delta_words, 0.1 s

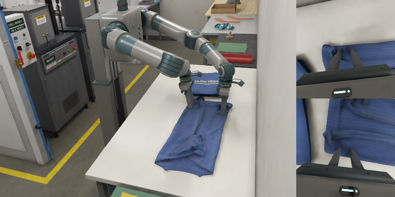R 202 849 1406, 18 98 -7, -35 0 -94, 36. L 376 850 1319, 0 100 0, -35 0 -94, 38. Base. Camera 1687, -4 49 87, 100 7 0

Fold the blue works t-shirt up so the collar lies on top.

R down 2 away 2 close 7 L down 3 away 2 tipaway 0 close 10 B500500500
